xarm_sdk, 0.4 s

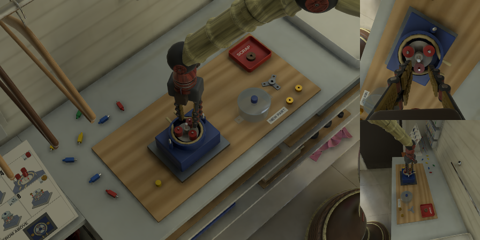R 624 337 146, 0 0 -100, 93 36 0, 34. Camera -20 1000 1563, 39 -38 -84, -76 -64 -7
arm.set_servo_cartesian([624.1, 336.8, 146.4, -179.8, 0.0, 111.1])
arm.set_gripper_position(221)

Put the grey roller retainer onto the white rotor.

arm.set_servo_cartesian([609.6, 275.8, 189.2, -179.8, 0.1, 106.3])
arm.set_gripper_position(202)
